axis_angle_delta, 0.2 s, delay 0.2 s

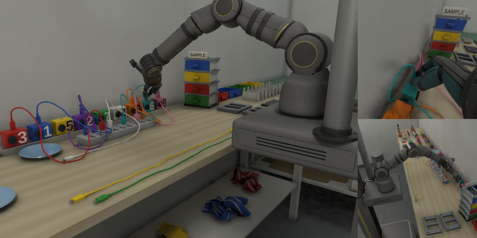R 676 -14 87, 65 -1 -76, -1 -100 1, 0, tips 16 31 103, 13 49 105, 6 38 52. Base. Camera -209 860 326, 61 -74 -26, -77 -64 0

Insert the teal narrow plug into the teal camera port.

position: 0.2 0.2 -0.6; rotation: 0.36 0.90 0.25 0.4; gripper: 0.0; thumb: -0.1 2.4 -1.1; index: 0.6 -2.9 -1.6; middle: 0.0 0.0 0.0
base: 0.0 0.0 0.0
